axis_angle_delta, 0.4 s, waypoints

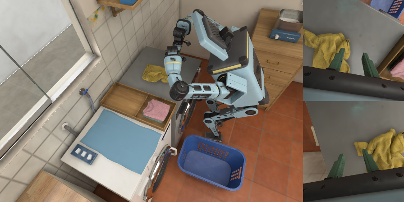R 462 -91 988, 0 -1 -100, 0 100 -1, 44. L 465 117 989, 0 0 -100, 0 100 0, 44. Base. Camera 244 1070 2023, 24 -53 -82, -95 -28 -10

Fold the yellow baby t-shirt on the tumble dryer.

right position: 0.3 0.1 -1.5; rotation: 0.67 0.28 -0.68 0.2
left position: 0.3 -0.4 -1.4; rotation: -0.23 0.56 -0.80 0.5; gripper: 4.1
base: 0.0 0.0 0.0
